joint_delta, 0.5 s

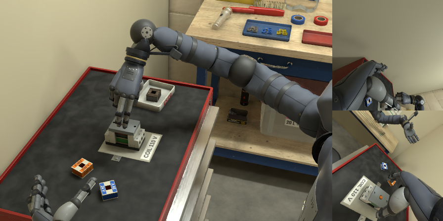R joints 89 37 -60 64 106 -92 -63, 624 -211 121, 14 0 -99, -1 100 0, 92, tips 15 -6 124, 24 100 126, 7 100 126, -10 41 66, -22 40 58. L joints 45 50 -17 105 95 -43 84, 593 193 254, 12 -98 16, -97 -8 21, 96, tips 15 12 123, 21 -106 124, 4 -106 125, -13 -107 122, -28 -104 102. Torso joints 642. Camera 217 728 918, 24 -75 -61, -95 -30 0

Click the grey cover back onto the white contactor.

R458649541798463639558504t500494499i500505499m500506500r500500501l501499501 L499500500500500501499500 T501
